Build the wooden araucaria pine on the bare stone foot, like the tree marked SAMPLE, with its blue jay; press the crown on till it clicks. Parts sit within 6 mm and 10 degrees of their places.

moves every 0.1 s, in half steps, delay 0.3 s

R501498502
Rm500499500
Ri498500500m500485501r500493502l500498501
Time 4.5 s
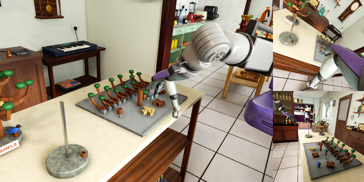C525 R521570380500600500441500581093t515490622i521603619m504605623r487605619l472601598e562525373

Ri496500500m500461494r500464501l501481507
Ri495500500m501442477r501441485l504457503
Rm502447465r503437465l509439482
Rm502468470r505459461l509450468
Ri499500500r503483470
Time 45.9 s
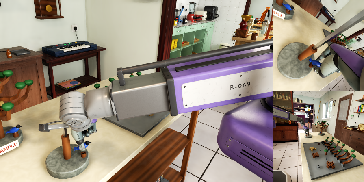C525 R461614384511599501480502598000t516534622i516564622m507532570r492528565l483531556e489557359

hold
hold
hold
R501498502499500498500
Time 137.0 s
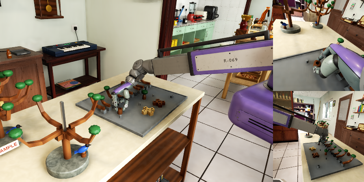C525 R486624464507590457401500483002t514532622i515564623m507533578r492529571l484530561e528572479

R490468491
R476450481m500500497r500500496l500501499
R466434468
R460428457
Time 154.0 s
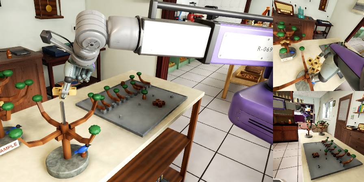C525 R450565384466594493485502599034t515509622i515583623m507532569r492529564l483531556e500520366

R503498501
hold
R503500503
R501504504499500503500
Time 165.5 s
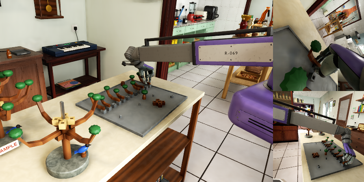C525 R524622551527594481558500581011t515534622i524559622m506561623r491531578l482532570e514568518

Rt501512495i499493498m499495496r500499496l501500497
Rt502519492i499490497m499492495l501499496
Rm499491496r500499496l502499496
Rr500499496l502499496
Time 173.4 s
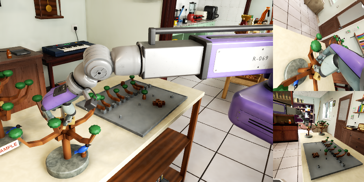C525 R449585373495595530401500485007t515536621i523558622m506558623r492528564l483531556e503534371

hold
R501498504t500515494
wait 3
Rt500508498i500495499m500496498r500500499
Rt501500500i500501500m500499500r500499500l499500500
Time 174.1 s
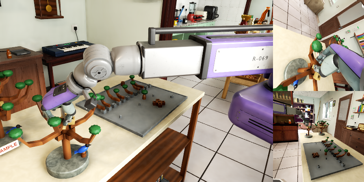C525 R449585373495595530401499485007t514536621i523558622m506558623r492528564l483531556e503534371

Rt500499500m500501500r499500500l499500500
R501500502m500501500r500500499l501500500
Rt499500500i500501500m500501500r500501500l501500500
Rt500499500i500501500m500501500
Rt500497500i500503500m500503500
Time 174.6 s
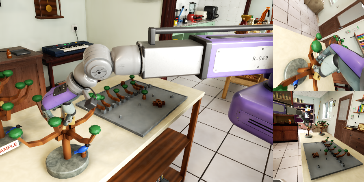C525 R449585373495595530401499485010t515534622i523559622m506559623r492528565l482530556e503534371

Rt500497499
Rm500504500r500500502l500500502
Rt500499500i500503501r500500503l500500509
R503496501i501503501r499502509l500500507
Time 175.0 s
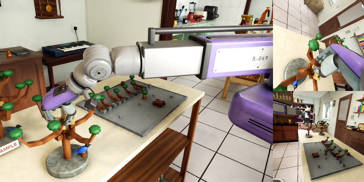C525 R449585373495595530401500485014t514532622i523561622m506561623r492529565l483531556e503534371

R503492501t501499501i501502501m500501500l499501510
R503484501r499501506
R501476502r500501503
R501458502500496500500r500501503
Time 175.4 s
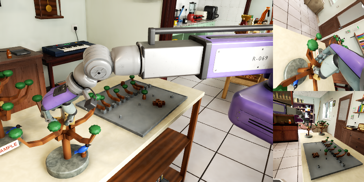C525 R449585373495595530401499485019t514531622i523565623m506564623r492529571l483530563e503534371

R501434502498492501500l501501502
R500418513496486500500l501501502
R503414531494482500500r500500501l500501502
R505430554493480498500l500501502
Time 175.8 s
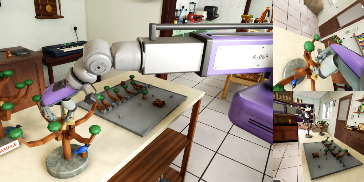C525 R449577373494595530401499483020t515530622i524565623m506565623r492531577l482531568e504528372

R509452576493478498500
R510480595493474498500
R516508610493474498500
R518532617492474497500
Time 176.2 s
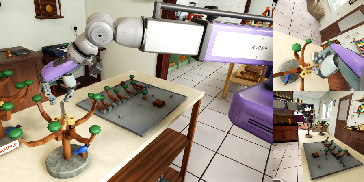C525 R449565379492596525404499472020t515530622i524565623m506565623r492531578l482532570e504516384

R522552622493472494500
R523566628493472494500
R525578629494472496500
R528586631494472496500
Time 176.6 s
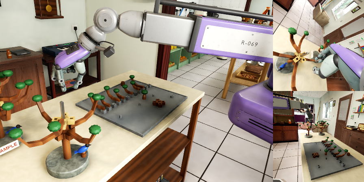C525 R452569403490598518411499454020t515530622i524565623m506565623r492531578l482532570e506520408

R529590628496472495500
R528590624495474493500
R526590621495474493500
R527590616496476495500
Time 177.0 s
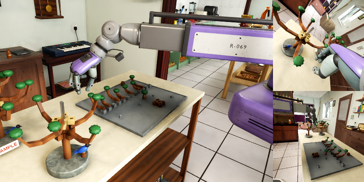C525 R456583424490599513420500440020t515530622i524565623m506565623r492531578l482532570e506534434

R526586610496476495500
R524580598496480495500
R521570584498482494500
R518558564499486496500
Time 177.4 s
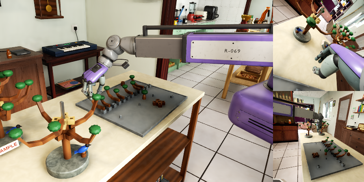C525 R461601447491599508432500427020t515530622i524565623m506565623r492531578l482532570e504549458

R512542544499490498500
R508526527499494498500
R505510513
hold
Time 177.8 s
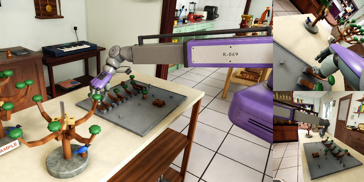C525 R464615463493600504441500419020t515530622i524565623m506565623r492531578l482532570e502559473

hold
hold
hold
hold
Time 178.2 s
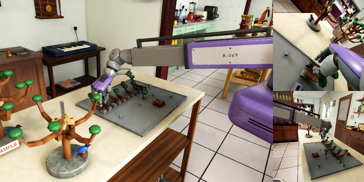C525 R465617465494600504442500418020t515530622i524565623m506565623r492531578l482532570e502561475

hold
R503498497
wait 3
R503504501
R503510501499498503500
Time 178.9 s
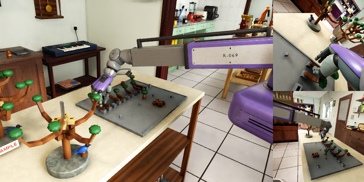C525 R465617464494600504442500419020t515530622i524565623m506565623r492531578l482532570e502561474

R503518501
R502520499
R502516499
R502510499
hold
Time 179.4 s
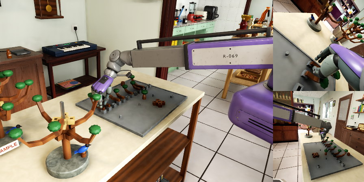C525 R465620465493600504443499418020t515530622i524565623m506565623r492531578l482532570e502564475

hold
Rt500503500i500498500m500498500
R502498499t500506500i500495499m500495500
R502500499i500495499m500495500
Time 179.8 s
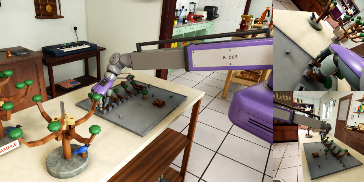C525 R465622464493600504443499418020t515530622i524565623m506565623r492531578l482532570e502565475

Rt500505500i500496499m500495500
Rt500504500m500495500
Rt500501500i500504501m500499500
Rt500507497i499501500m500497498r500500498l500500499
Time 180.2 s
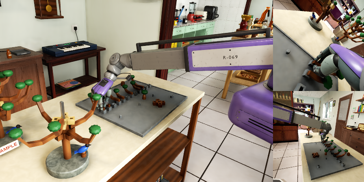C525 R465622464493600504443499418010t515535622i524560622m506560623r492531578l482532570e502565475

Rt501514494i499497499m500493496r500499496l501499496
Rt502518492i499492498m500490495
Rr500499496l502499496
Rr500499496l502500496
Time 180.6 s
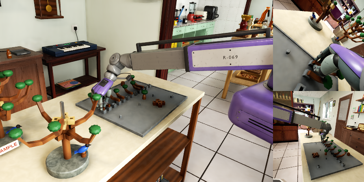C525 R465622464493600504443499418008t515537622i523561622m506559623r492531576l482532568e502565475

Rm499490495r500499496l502500496
Rr500499496l501499496
Rr500499496l500499496
R502494499
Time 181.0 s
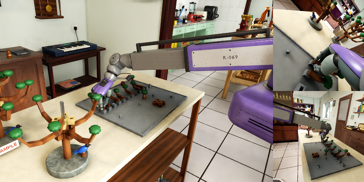C525 R465622464493600504443499418007t516537621i524560622m507559623r492530573l484531563e502565475

R502488499r500499496l500500497
R502476499r500499496
R502464499
R498452490500504500500r500500496l500501499
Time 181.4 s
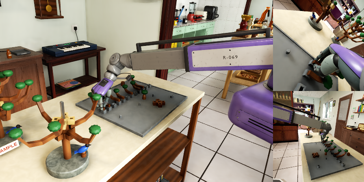C525 R465621464493600504443499418007t516537621i524560622m507559623r492529568l483530559e502565475

R493440471500510500500
R487432447500518500500
R481428428501522502500
R479428416499526503500
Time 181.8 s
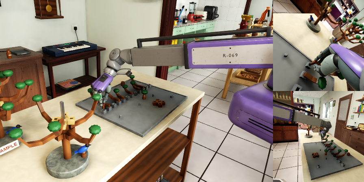C525 R464613462493600504441499420007t516538621i524560622m507559622r492528565l483531557e502558472

R476428407499530503500
R473430401499532503500
R474430397499532503500
R472432393499534503500
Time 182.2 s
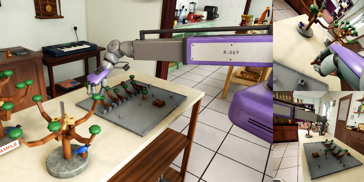C525 R459598445494600505426499433007t516538621i524560622m507559622r492528565l483531557e503546456

R472434391499534503500
R472438393500534504500
R474442392498532505500
R478450395497532503500
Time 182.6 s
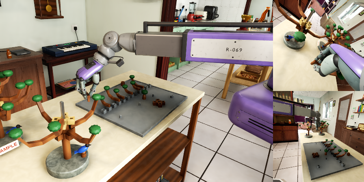C525 R453586424494600506413498451007t516538621i524560622m507559622r492528565l483531557e503536434

R481458398499530503500
R484470408499528503500
R487484413499524503500
R490498427499518503500
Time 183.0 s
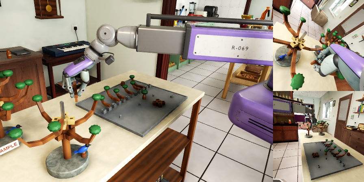C525 R449577404494600507405496470007t516538621i524560622m507559622r492528565l483531557e503528413

R494512445501512502500
R498516467
R501510485
R503502497498502501500
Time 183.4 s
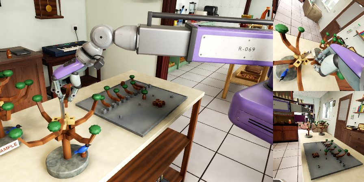C525 R447577392493599508402495481007t516538621i524560622m507559622r492528565l483531557e502528397

Rt501515494r500501498
R503498501500500500500
R501498502
R501500504500494500500
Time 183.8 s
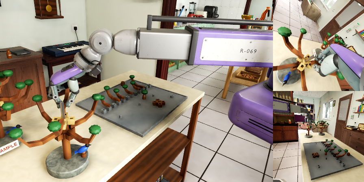C525 R447578390493600507402495483007t516538621i524560622m507559622r492529565l483531557e503529395

R502502506499492503500
R503506503498492501500
R503510501500496500500
R502510499
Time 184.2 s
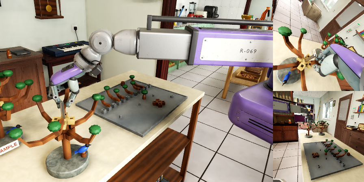C525 R447579391493599507402494479007t516537621i524560622m507559622r492529564l483531557e502529397

R500508500
R503508501
R503510501
R503510501
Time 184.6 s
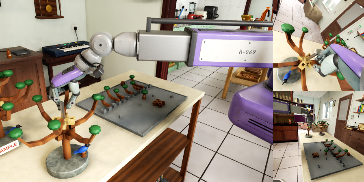C525 R447581391493599507403495478007t516537621i524560622m507559622r492529564l483531557e502531397

R500510500
R500508500500498500500
R502508499
R503504501
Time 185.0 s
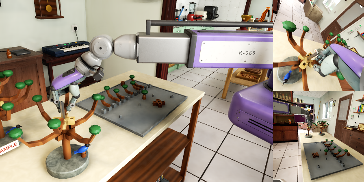C525 R447583391493599507403495478007t516537621i524560622m507559622r492529564l483531557e502533397

hold
hold
Rt500511496i499495499m499493497
Rt500504499i500498500m500498499r500500499
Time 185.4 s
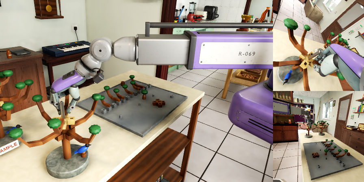C525 R447584391493599507403495477007t516537621i524560622m507559622r492529564l483531557e502534397

Rt500499500i500501500m500501500r500500501
Rr499500500
Rt500499500i500502500m500501500r500500499
Ri500501500r500500499
Rt500497500i500504500m500503500
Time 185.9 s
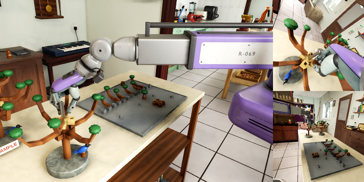C525 R447584391493599507403495477010t516536622i524561623m507560623r492529565l483531557e502534397

Ri500502500
Rr500500501
Rt500497500m500502500r500500505l499501504
Rt499498500r500499506l500500506
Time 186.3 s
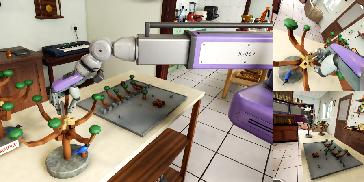C525 R447584391493599507403495477016t516533622i524564623m507563623r492529565l483531557e502534397

R503494501t499498500m499501500r499501509l500500510
R503488501r499502508l500501507
R503480501i500501500r499501504l500501505
R503472503r500501503
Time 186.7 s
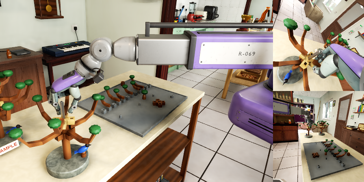C525 R447584391493599507403495477018t515531622i524564623m507565623r492529571l483531563e502534397

R519458516500496500500r500501502l500500502
R535448532498492501500
R551446545498488501500l500500503
R558452553500486500500l500500502
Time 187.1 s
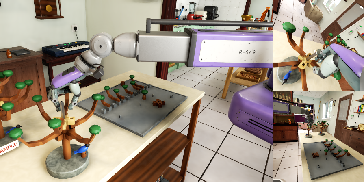C525 R448579391493599507403495476019t515531622i524565623m506565623r492530577l482532568e503530398

R558462564500484500500
R552476575500482500500l500500501
R543492584499482498500
R535506592501480497500
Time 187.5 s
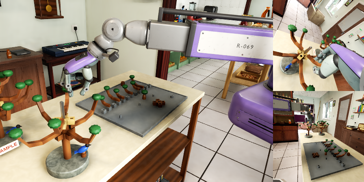C525 R459569403491599506406494466019t515531622i524565623m506565623r492531578l482532570e512522408

R532520597501480497500
R530530602501480497500
R528540603501480497500
R528548603501480497500
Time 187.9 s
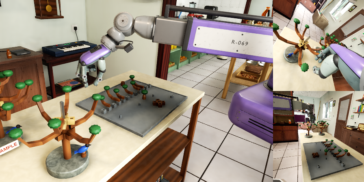C525 R465571421491600505411495454019t515531622i524565623m506565623r492531578l482532570e517523425

R527554601501480497500
R527558601503480497500
R525562602504480499500
R525564602504480499500
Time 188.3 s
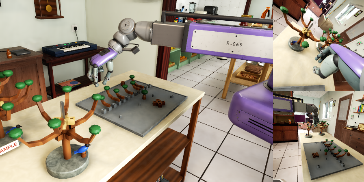C525 R470580438492600504417496444019t515531622i524565623m506565623r492531578l482532570e518530444

R527562599501480497500
R526564597501480497500
R524562591501482497500
R523562590503482497500
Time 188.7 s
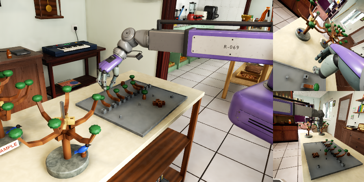C525 R474592457492600505426497433019t515531622i524565623m506565623r492531578l482532570e518540463

R523560583503482497500
R521556580502484499500
R519552568502486499500
R515544556502488499500
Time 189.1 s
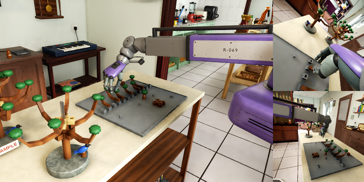C525 R478605475493600504435499424019t515531622i524565623m506565623r492531578l482532570e517550481

R511536541
R508528527502496499500
R508514514502498499500
hold
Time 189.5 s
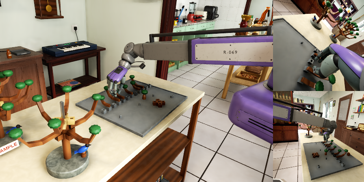C525 R481614486493600504441499419019t515531622i524565623m506565623r492531578l482532570e516559492

hold
hold
R501504497498500501500
R501512497498498501500
R504520499
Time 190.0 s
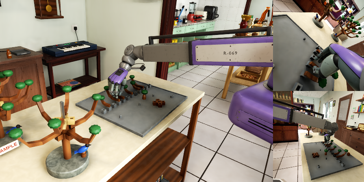C525 R481616488494600505442500419019t515531622i524565623m506565623r492531578l482532570e516560494

R504522499
R502518499
R502512499
hold
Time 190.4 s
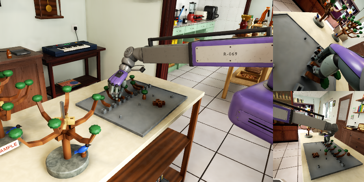C525 R481620487493600504443499418019t515531622i524565623m506565623r492531578l482532570e516564494

hold
hold
Rt500503500i500498500m500497500
Rt500505500i500496500m500495500
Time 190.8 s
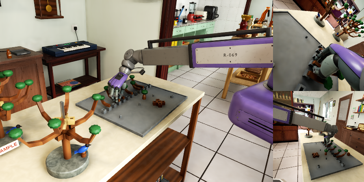C525 R481622487493600504443500418019t515531622i524565623m506564623r492531578l482532570e516565494

hold
Rt500504500i500496499m500495500
Rt500504500i500496499m500495500
Rt500499500m500497500
Ri500499500m500500499
R503500501t500505498i499503500m500497498
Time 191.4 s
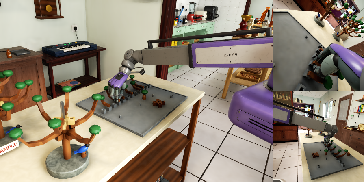C525 R481622487493600504443500418010t515535622i524560622m506559623r492531578l482532570e516565494

Rt501513495i499500500m500494497r500499497l501500498
Rt502519493i499496499m499490497r500499496l501499496
R502498499t502518493i499494499m499489496l502499496
Rr500499496l502499496
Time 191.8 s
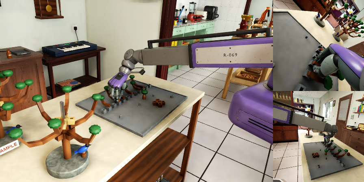C525 R481622488493600504443500418009t515536622i523561622m506559623r492531578l482532570e516565494

Rm500489495r500499496l502500496
Rr500499496l501499496
Rr500499496l501499496
R502496499r500499496l500499496
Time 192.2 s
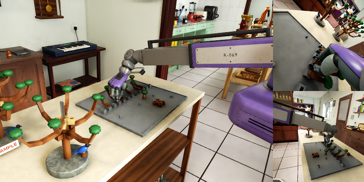C525 R481622488493600504443499418007t516537621i523559622m506558623r492530573l484531564e516565494

R502492499
R502484499t501517493r500499496
R502470499r500499496l500501499
R499458498
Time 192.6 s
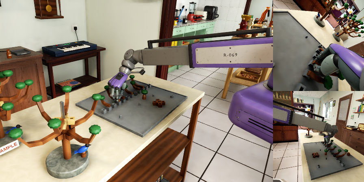C525 R481621488493600504443500418007t516537622i523559622m507558623r492529569l484530559e516565494

R488442485500496500500
R473432468501492502500r500500497l500501499
R455424449499486503500
R441424435499484503500
